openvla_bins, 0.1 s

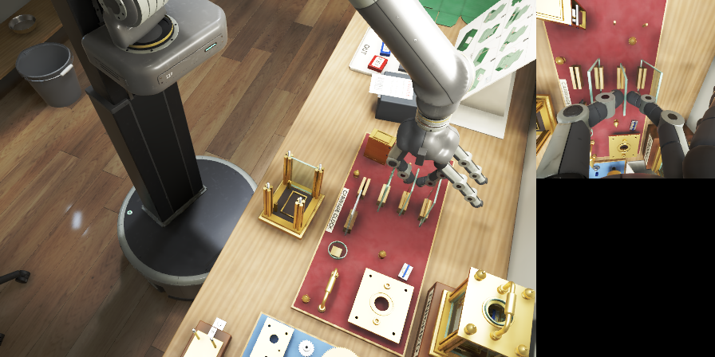R 322 -2 912, 12 59 80, 90 27 -34, 3, tips 0 -15 175, 30 125 157, 0 11 178, -30 125 157. Base. Camera 885, -1 -56 -83

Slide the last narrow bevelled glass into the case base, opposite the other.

128 128 128 128 128 128 0 128 128 128 128 128 128 128 128 128 128 128 128 128 128 128
